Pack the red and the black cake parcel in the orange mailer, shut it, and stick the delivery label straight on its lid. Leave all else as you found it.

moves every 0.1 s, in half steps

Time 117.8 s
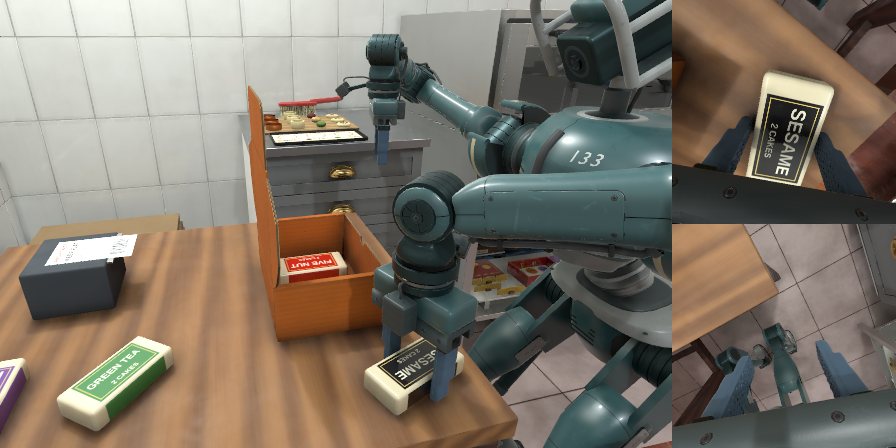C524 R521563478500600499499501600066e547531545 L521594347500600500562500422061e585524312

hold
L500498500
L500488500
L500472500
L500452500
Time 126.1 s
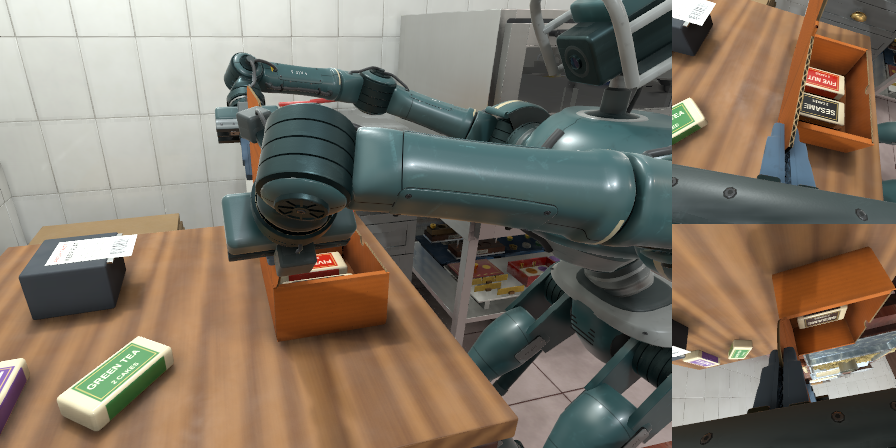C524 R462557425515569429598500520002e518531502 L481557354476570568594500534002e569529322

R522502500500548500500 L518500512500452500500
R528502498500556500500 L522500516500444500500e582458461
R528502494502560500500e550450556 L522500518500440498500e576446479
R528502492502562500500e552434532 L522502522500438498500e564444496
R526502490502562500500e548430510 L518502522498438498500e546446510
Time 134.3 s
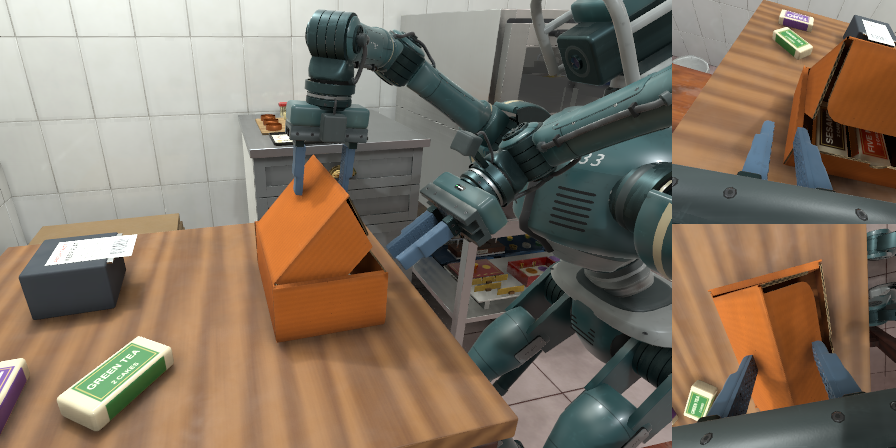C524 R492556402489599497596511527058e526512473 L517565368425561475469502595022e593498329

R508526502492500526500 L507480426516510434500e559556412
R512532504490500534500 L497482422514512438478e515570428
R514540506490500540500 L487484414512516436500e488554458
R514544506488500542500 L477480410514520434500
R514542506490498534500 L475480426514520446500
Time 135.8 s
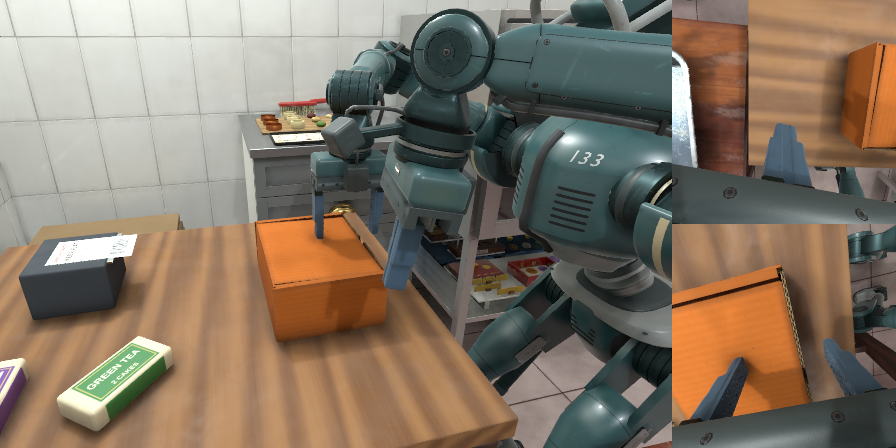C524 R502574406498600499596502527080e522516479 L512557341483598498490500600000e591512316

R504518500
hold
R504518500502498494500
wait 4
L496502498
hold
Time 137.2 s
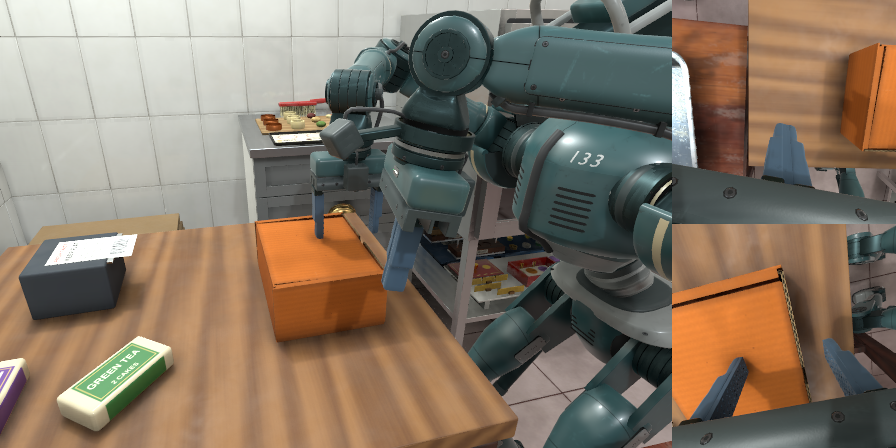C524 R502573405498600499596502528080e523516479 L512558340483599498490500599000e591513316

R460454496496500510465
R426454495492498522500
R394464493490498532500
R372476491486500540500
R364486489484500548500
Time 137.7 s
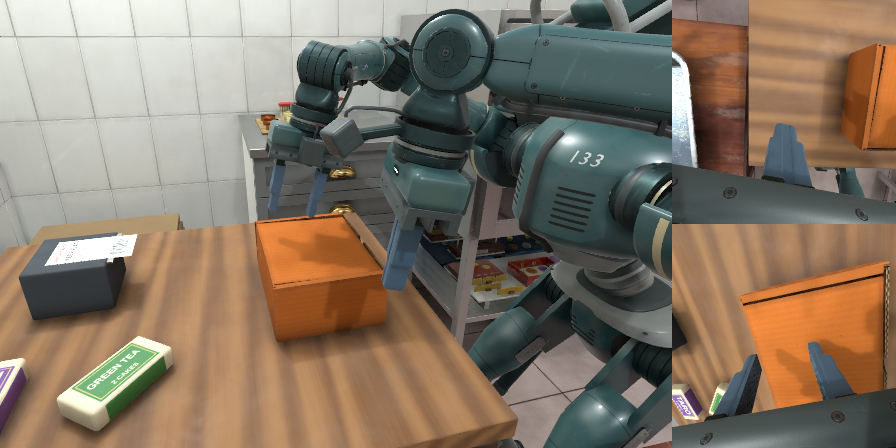C524 R477564403472596490592530526046e523515478 L512558340483598498490500599000e591513316

R360494491482500554500e494508502
R360502491482500558500
R362510489482500560500
R364518489482500562500
R372522489484498560500
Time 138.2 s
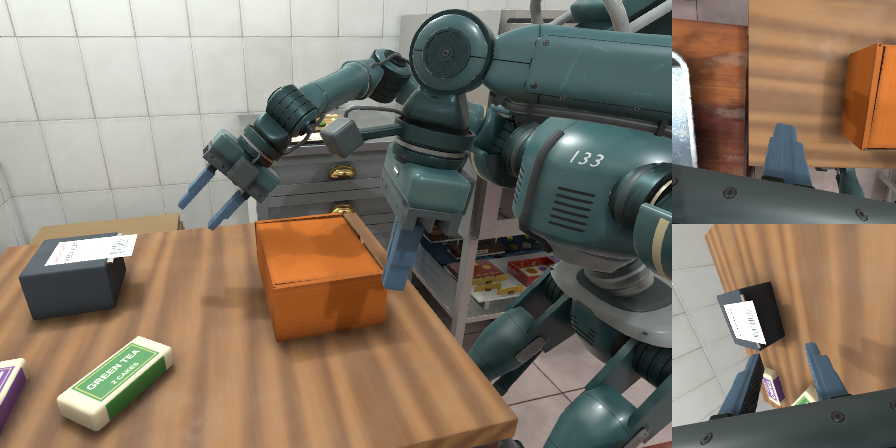C524 R440566401428566478563575518045e520520477 L512558340483598498490500599000e591513316

R388522487486498556500
R418520489490498542500e480554482
R446514492492498528500
R472506498
R492502498
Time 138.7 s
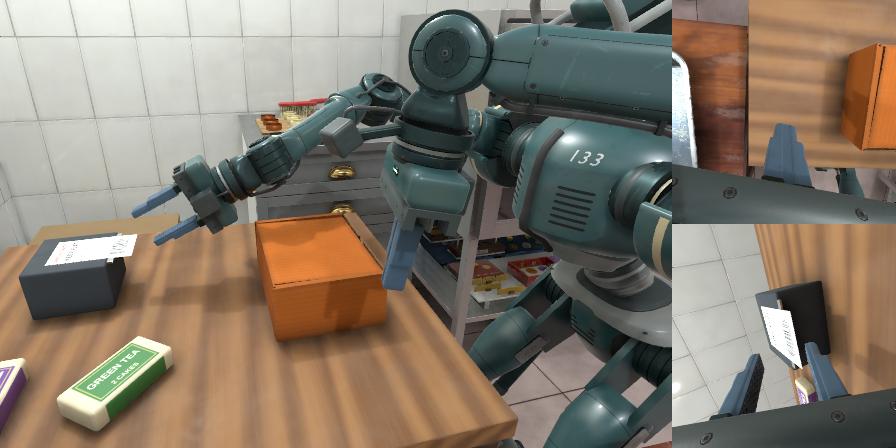C524 R424570399414543473541590512045e516531472 L512558340483598498490500599000e591512316

R500500498500500502500
hold
hold
R496502500
R488504498
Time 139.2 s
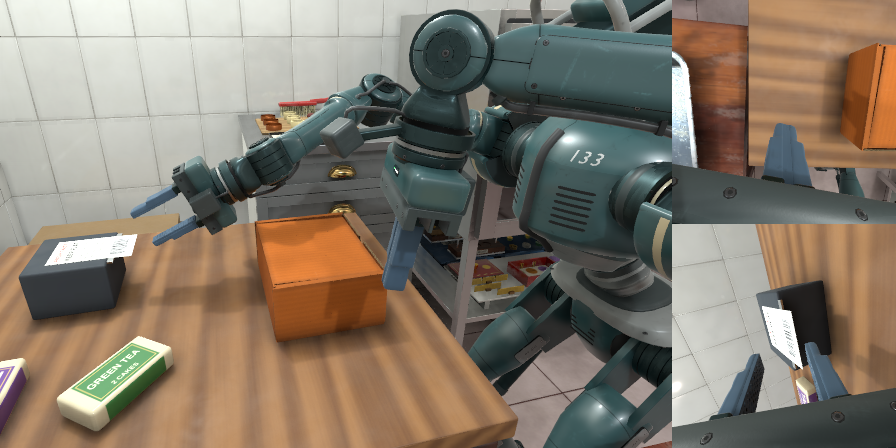C524 R423570399413542474540591513045e516532472 L512558340483598498490500599000e591512316

R480508496
R474510494
R472512492
R474512492
R482510494
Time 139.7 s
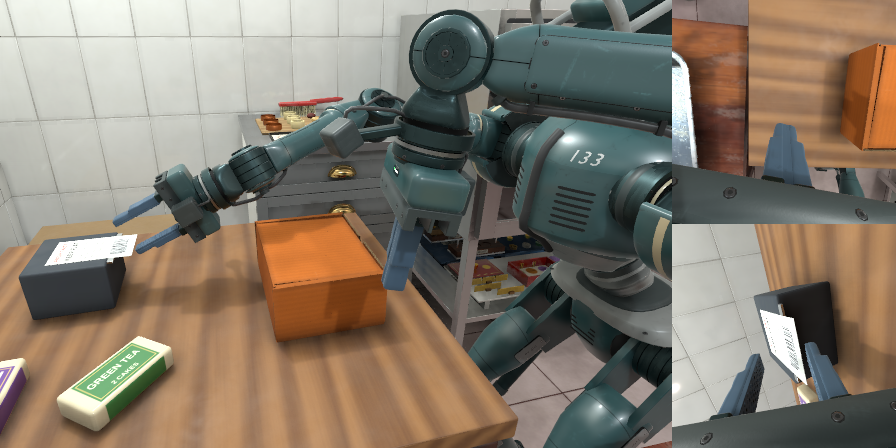C524 R416573397413542474540591512045e516538466 L512558340483598498490500599000e591512316

R488506496
R494502498
hold
hold
R500500500500500500460
R498500500500500500460
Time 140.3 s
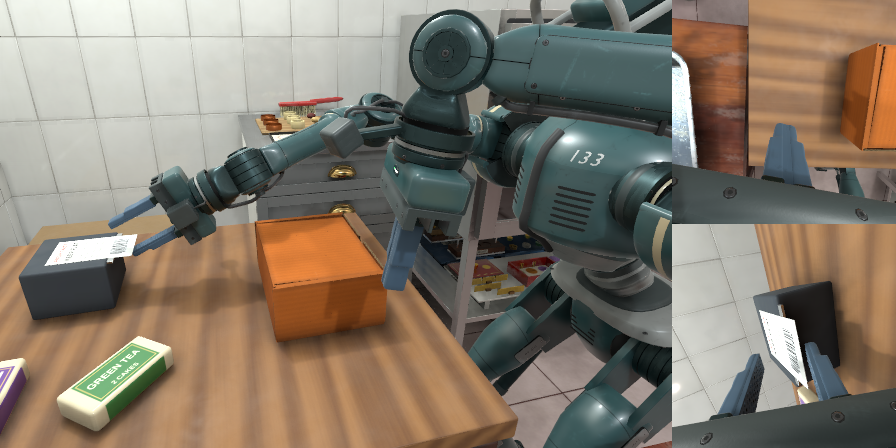C524 R415573397413542474540591512041e516540464 L512558340483598498490500599000e591512316

R500500500500500500460
hold
hold
hold
hold
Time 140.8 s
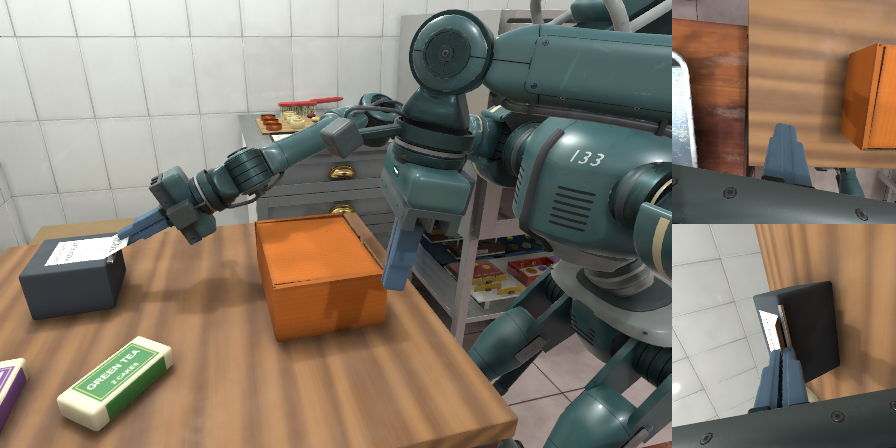C524 R415574397413542474540591512000e516540464 L512558340483598498490500599000e591512316

hold
hold
R498494500
R496484500
R494470498
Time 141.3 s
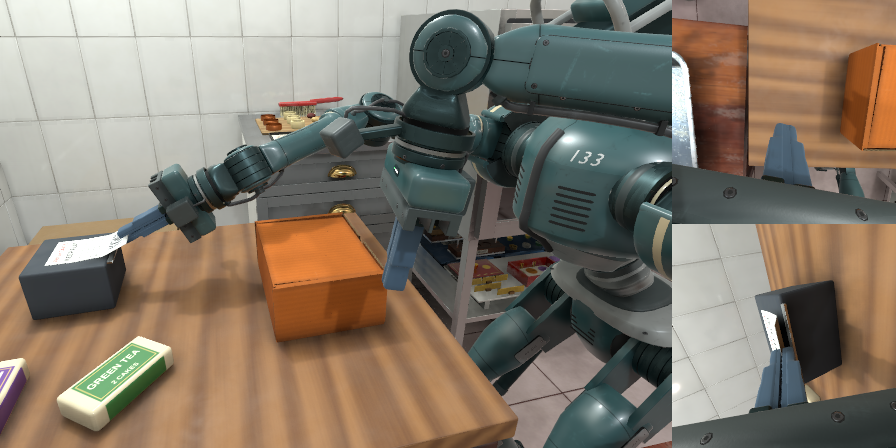C524 R415572397413542473540591512000e516539464 L512558340483598498490500599000e591512316

R492460498
R492448498
R498438496
R516440496
R538448496
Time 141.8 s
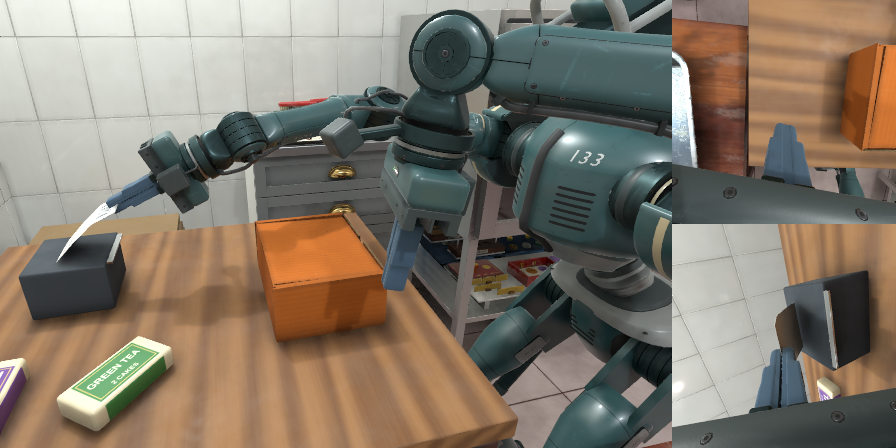C524 R415558396413542474540591513000e517535462 L512558340483599498490500599000e591512316

R568464495
R592480493
R606492493
R612496495500502498500e524440540
R614498499e526446532
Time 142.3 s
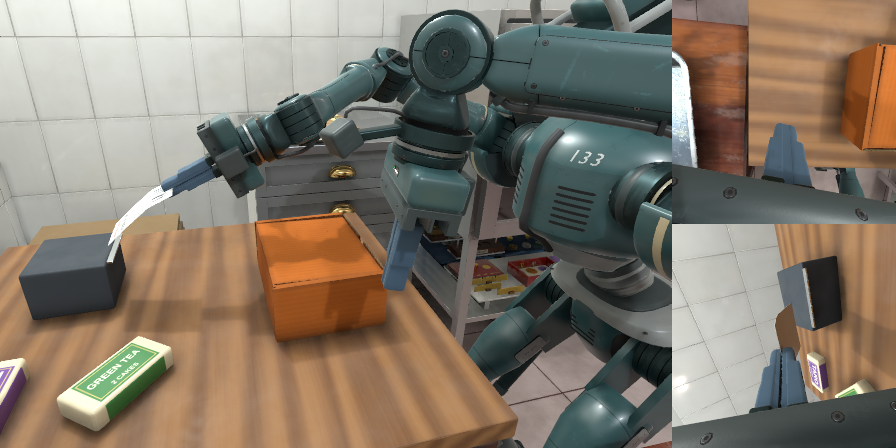C524 R439552395413542474540591512000e522518475 L512558340483599498490500599000e591512316

R614500501e526454530
R614504503e524460526
R614504505500502500500e524464518
R614506505e524466510
R612510503e524470502
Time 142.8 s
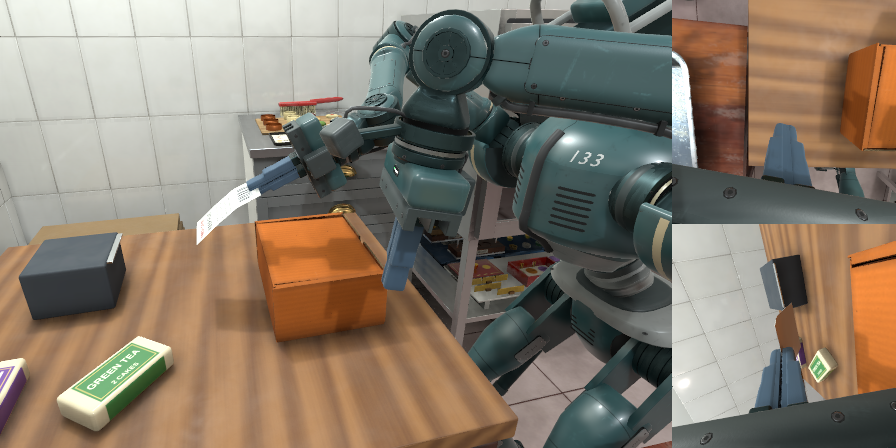C524 R470553396413542475540591512000e528507481 L512558340483599498490500599000e591512316

R608512501e524472494
R600512499
R578508499
R552506500
R526506500
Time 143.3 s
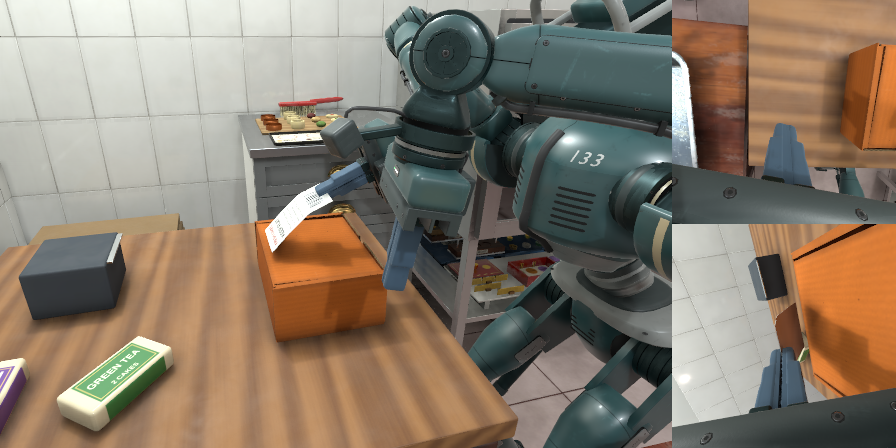C524 R493555397413542475540591512000e533502479 L512558340483599498490500599000e591513316

hold
R500500498498500500500
hold
hold
R502506500 L490502514
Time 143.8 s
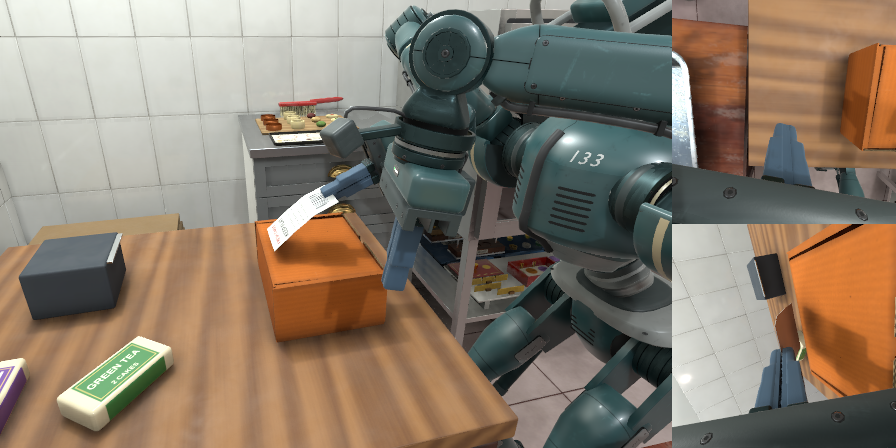C524 R494555396413542475540591512000e533502479 L512558340483598498490500599000e591513316

R504512500 L478506532
R506522502 L460514560
R508528502 L447520580
R510530502 L437522596e426490567
R510530504 L433522602500498500500e425494579
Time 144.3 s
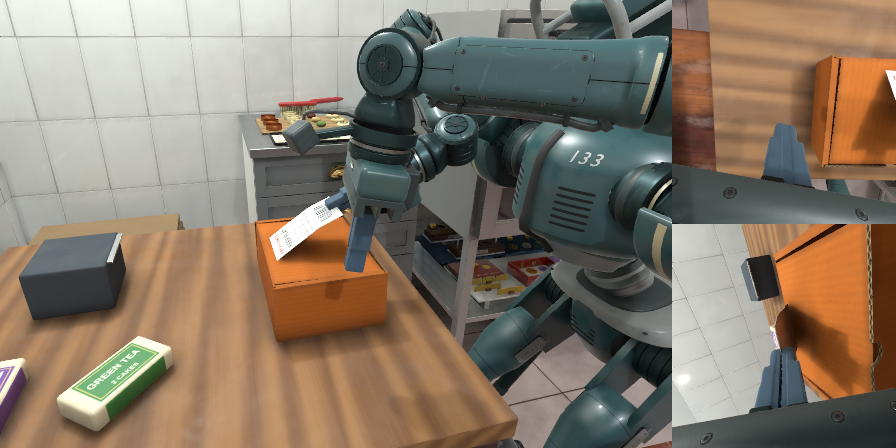C524 R495561397413542475541591512000e532503477 L501561357483599498490500599000e578511327

R512530504 L433522602e425504583
R512532504 L435524600e429514585
R512528502 L441526596
R510524502 L449528590
R506518502 L461530576
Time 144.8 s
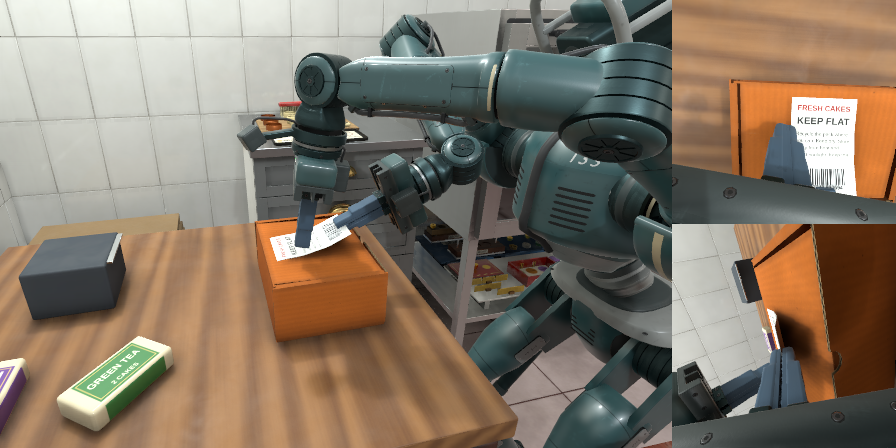C524 R499568398413542475541591512000e530506474 L484568384483599498489500599000e559515349

R504512502 L472530558
L484526534
L494522518
R500500500 L498516506
L498516504
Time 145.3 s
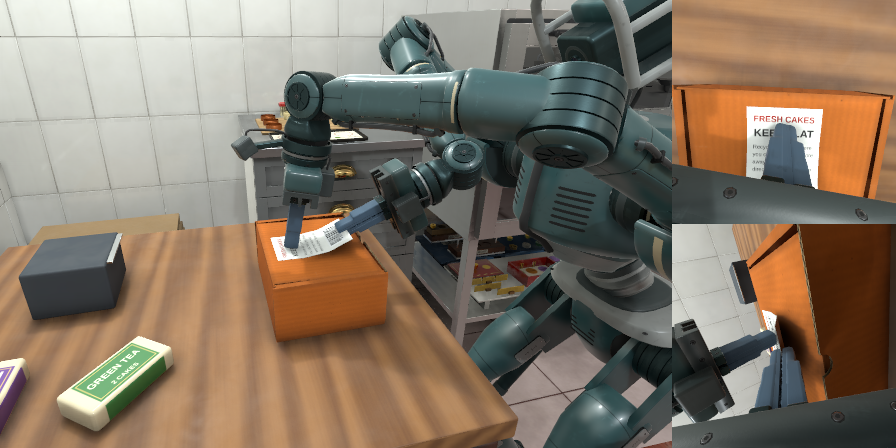C524 R499570398413542475540591512000e530506473 L480573392483598497489501599000e555518356

hold
hold
R500500500500498500513
L500516504
R500500500
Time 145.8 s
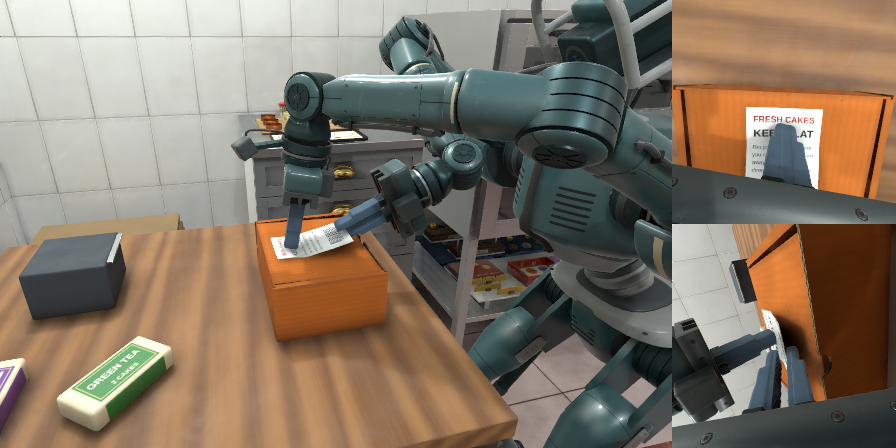C524 R499570398413542474540591512012e530507473 L480573392482598497489501599000e554518357

Re506494496
R502500502
R510500504
R522500510
R534500516500500498500
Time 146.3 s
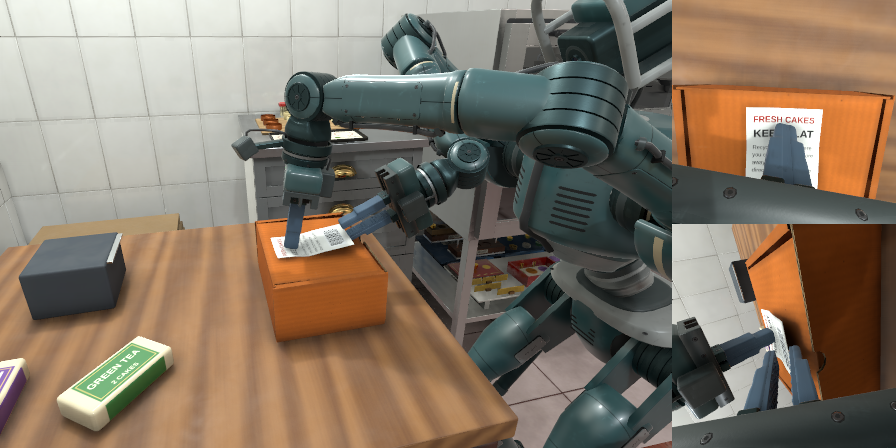C524 R502570399413542474540591512013e531505473 L480573392482598497489501599000e554518357

R534496530502500494540 L502506504
R524490550504502490540 L508492506
R513482572504502486540 L524484510
R503476590506500480540e517488620 L548486512
R495474600506500476540e525498642 L550502512
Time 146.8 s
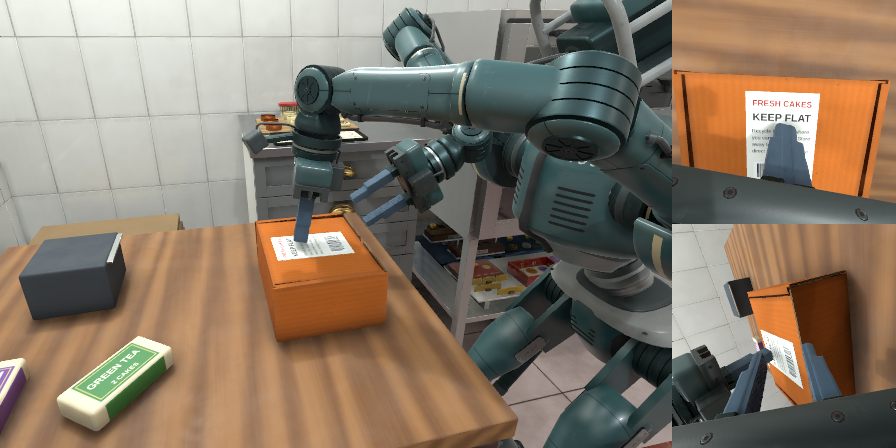C524 R507566414418552476550586515042e533502491 L485571394483598498489500599000e557515354

R491474604508500476540e531514646 L530518508
R491476600508500476540e537528636 L508522502
R493478596506500478540e541536622 L502514500
R495482580506502482540
R494488556504502486500
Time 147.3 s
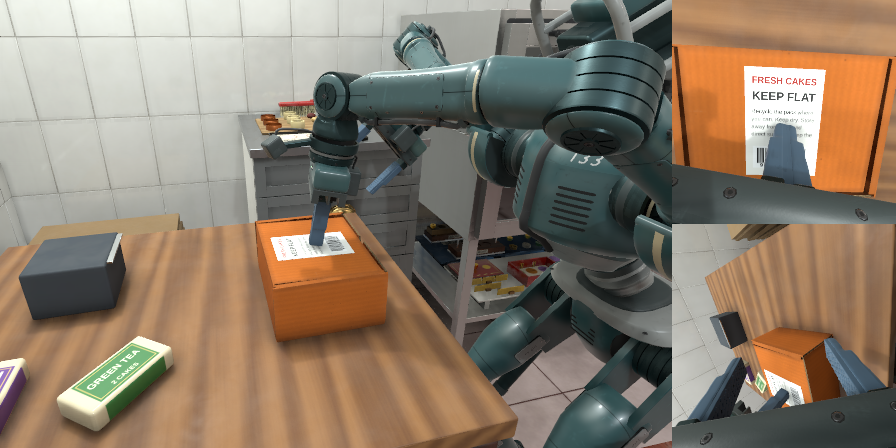C524 R505559440430568479565573519087e543509525 L489573395482598498489500599000e559514352

R496492532502500492500 L504502500
L508490502
L524484506
L546488512
L550504514
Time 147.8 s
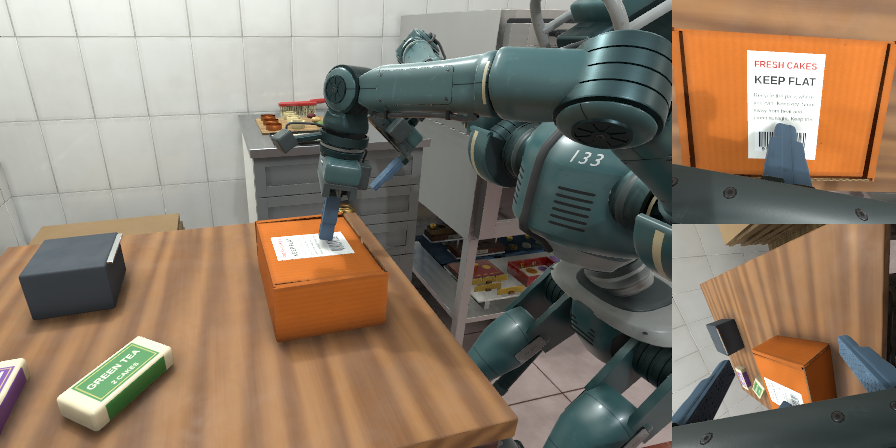C524 R505558444432571480568571520109e545511530 L494571397483598498489500599000e561511350

L528518510
L508522502e502498500
L502514500
hold
hold
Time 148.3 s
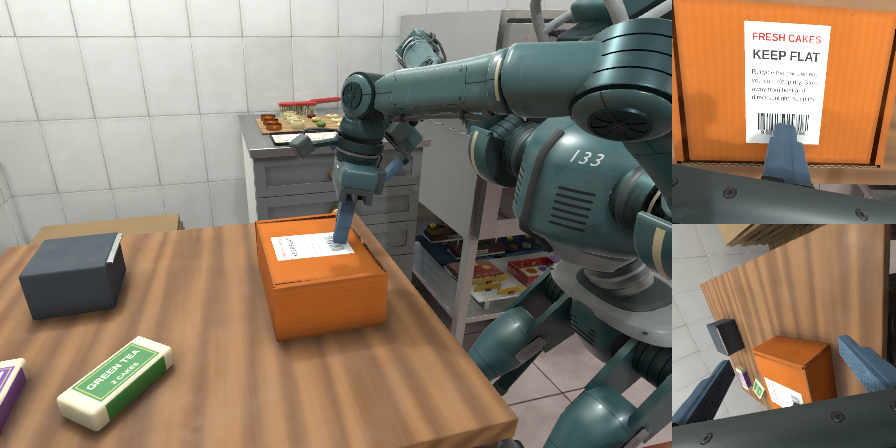C524 R505558444432570480568571520109e545511530 L498574398482598498489500599000e563509349

hold
L500496500
L504482498
L512462488
L524448472500500500540
L544446452500500500540
